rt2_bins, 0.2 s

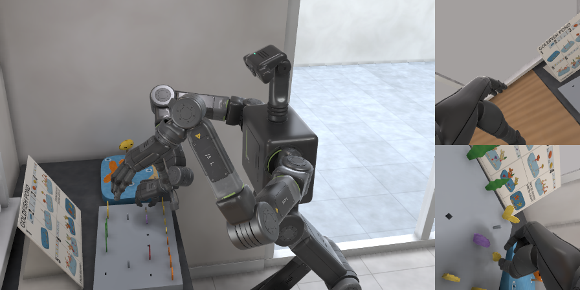R 425 -158 69, 6 -50 -86, 99 -6 10, 9, tips 15 30 124, 15 64 126, 7 43 74, -10 40 66, -21 40 59. L 455 380 481, 0 0 -100, -100 0 0, 96, tips 15 12 123, 21 -106 124, 4 -106 125, -13 -107 122, -28 -104 102. Base. Camera 500 1346 1089, -20 -87 -46, -98 20 3

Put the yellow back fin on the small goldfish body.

0 128 128 127 128 128 129 233 128 128 128 128 128 128 128 128 128 128 128 128 128 128 128 128 128 128 128 128 128 0 128 128 128 128 128 128 128 128 128 128 128 128 128 128 128 128 128 128
